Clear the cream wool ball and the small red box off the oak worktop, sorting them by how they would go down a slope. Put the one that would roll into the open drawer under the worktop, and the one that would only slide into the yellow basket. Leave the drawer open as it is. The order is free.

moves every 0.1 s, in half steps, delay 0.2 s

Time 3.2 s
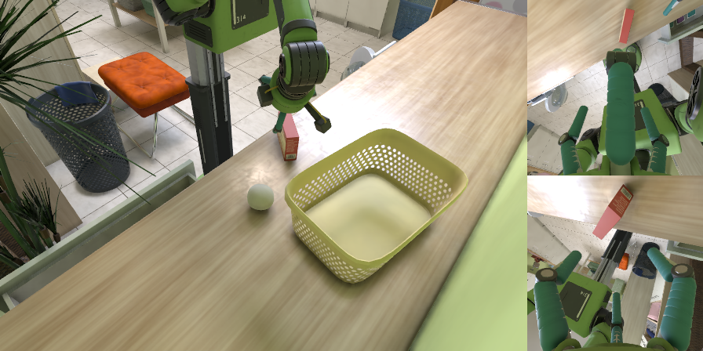C547 R512610400491578563485561422099e500535426 L523550445500600500432500427102e542509510

R548546527525430435500e525560487
R542540523521442446500e519552490
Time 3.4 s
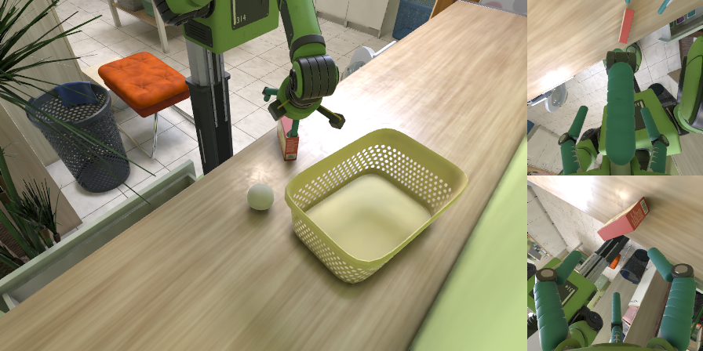C547 R517614403491574566513567427099e502540425 L524550445500600500432500427102e542509510

R532530517516458458500e514540493
R519518510511474474500e509526495
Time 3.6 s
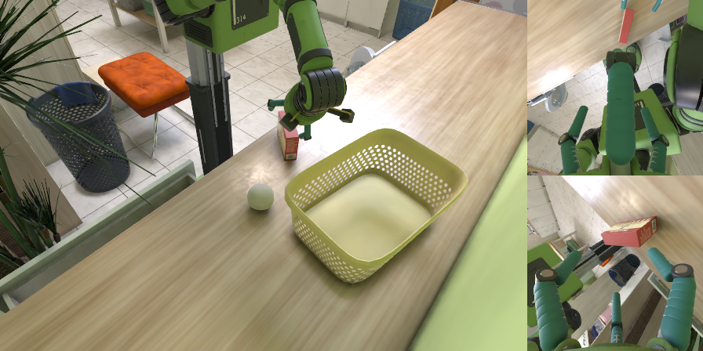C547 R520617405490571570538567437099e504544424 L523550445500600500432500427102e542509510

R509510504506488486500
hold
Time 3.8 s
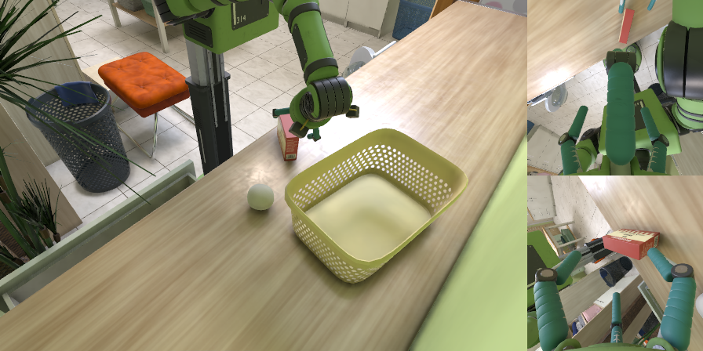C547 R523620406490569572553565445099e505548423 L524550445500600500432500427102e542509510

hold
R500500500
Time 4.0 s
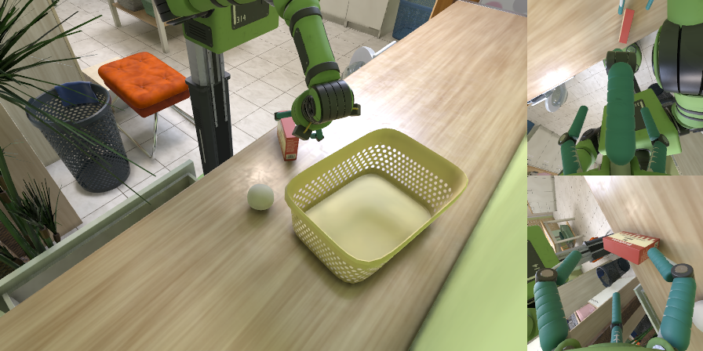C547 R524621406490568573557564448099e506550423 L523550445500600500432500427102e542509510

hold
R499504503
R498526513
R494552523
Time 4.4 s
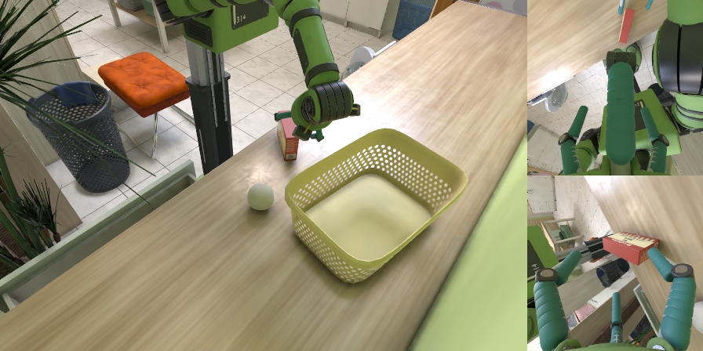C547 R524621406490568573557563448099e506550423 L523550445500600500432500427102e542509510

R494576535500498500500
R494588539
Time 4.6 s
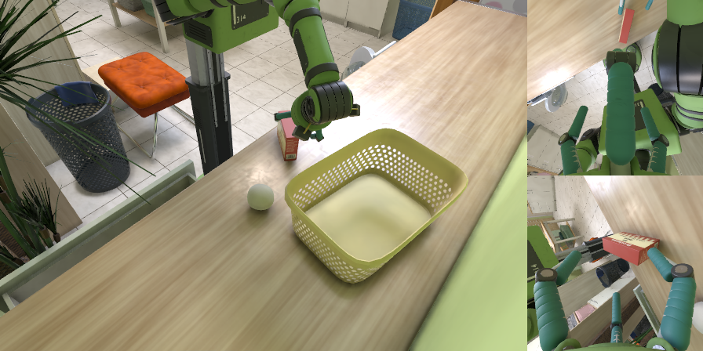C547 R524621407490568573557563448099e506550423 L523550445500600500432500427102e542509510

R492592540
R491588539
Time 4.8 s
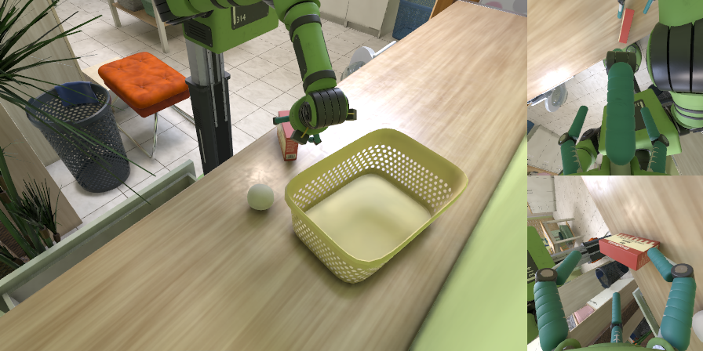C547 R523627409490568573557563448099e507552424 L523550445500600500432500427102e542509510

R493578533
R493564526
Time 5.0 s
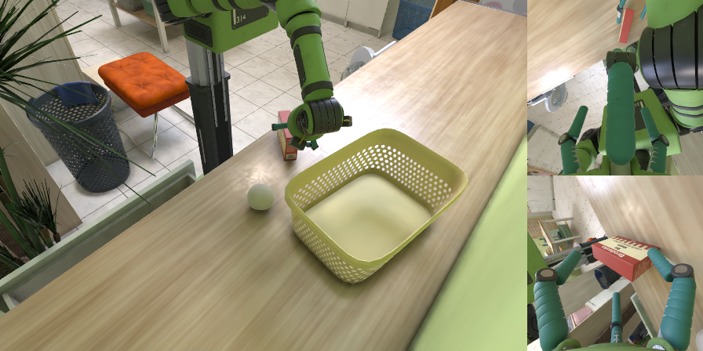C547 R522634412490568573558564449099e509555425 L524550445500600500432500427102e542509510

R495540516
R497522508
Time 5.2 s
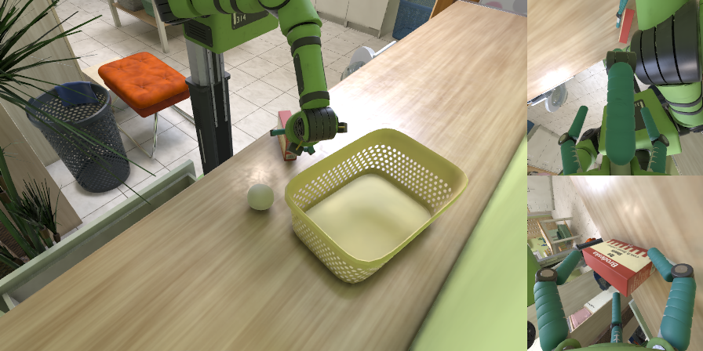C547 R522641415490568573558564449099e511559426 L524550445500600500432500427102e542509510

R499506503
R500502500500500500460
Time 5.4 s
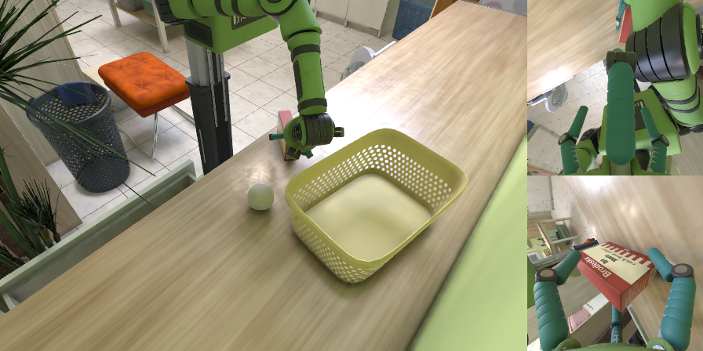C547 R521645417490568573558564449099e511561427 L523550445500600500432500427102e542509510

R500500500500500500460
R500500500500500500460
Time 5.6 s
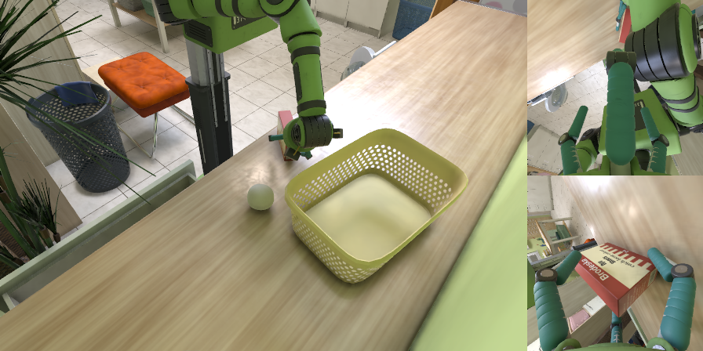C547 R521646418490568573558563449099e512561427 L523550445500600500432500427102e542509510

R500500500500500500460
R500500500500500500476
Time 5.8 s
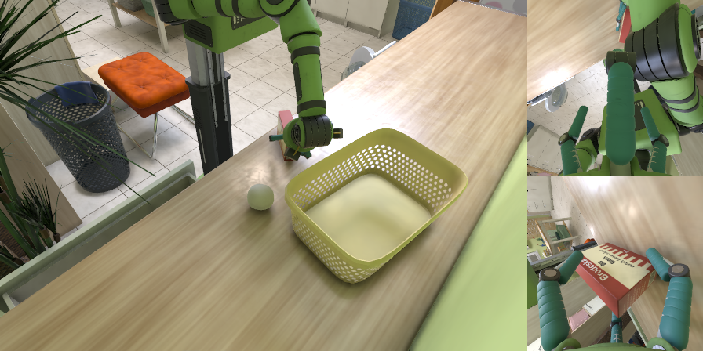C547 R521646418490568573558563449088e512561427 L523550445500600500432500427102e542509510

hold
hold
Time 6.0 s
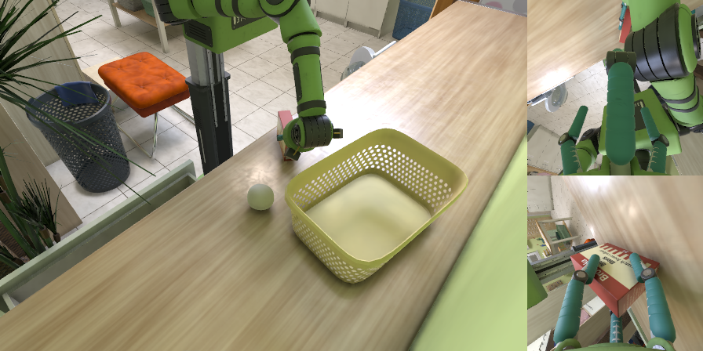C547 R521646418490568573558563449050e512561427 L523550445500600500432500427102e542509510

hold
R504482495500510500500
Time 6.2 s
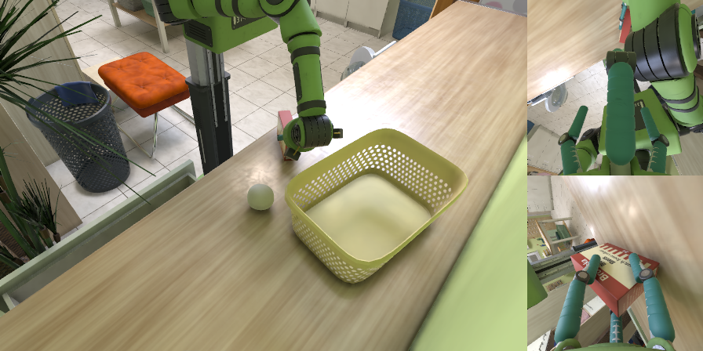C547 R521646418490568573558563449049e512561427 L523550445500600500432500427102e542509510

R511460490500520500500
R518430482500532500500
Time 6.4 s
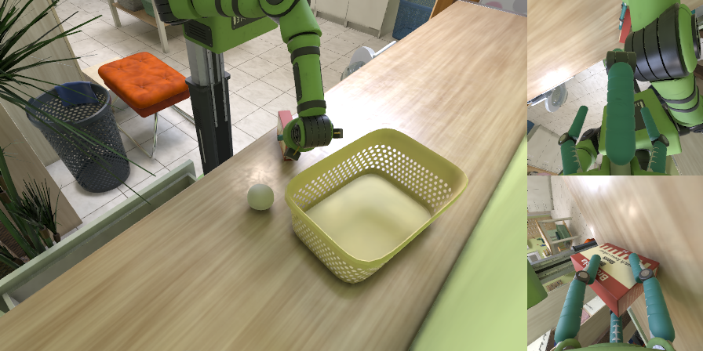C547 R521646418490568573558563449049e512561427 L523550445500600500432500427102e542509510

R521412475500540500500
R524400472500544500500
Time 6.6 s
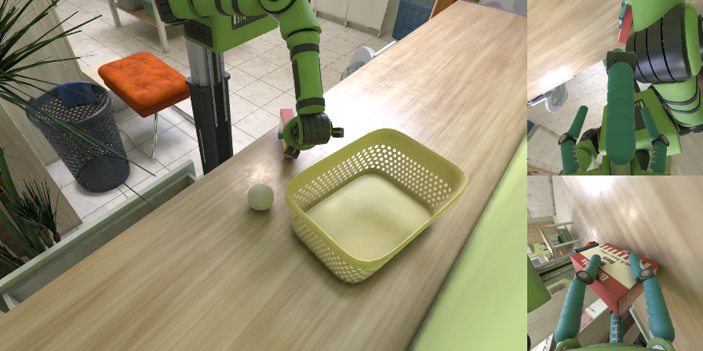C547 R522643417494568573555563445049e511560427 L524550444500600500432500427102e542509510

R526398468500548500500
R528402467500548500500
